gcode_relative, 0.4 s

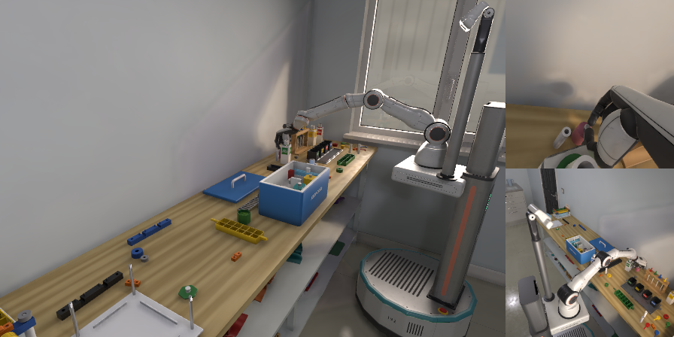R 898 224 52, 12 7 -99, 94 -32 9, 0, tips 24 51 153, 26 79 155, 10 65 88, -15 61 79, -32 60 72. Base. Camera -332 1808 666, 64 -69 -35, -73 -69 2

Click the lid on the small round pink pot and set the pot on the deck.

G91 G1 X1.3 Y0.7 Z29.9
M100 (thumb) 0.6 2.3 -1.4
M100 (index) 0.2 -2.5 -1.7
